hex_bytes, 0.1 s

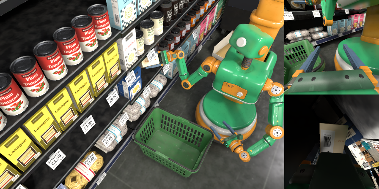R -20 942 1006, -90 -14 -41, 21 68 -70, 59. L 405 1220 727, -42 7 91, 91 4 42, 80. Camera 1501, -3 78 63, 100 4 0

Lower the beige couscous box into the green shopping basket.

7A487B7C87407A0854549800800800800800800000
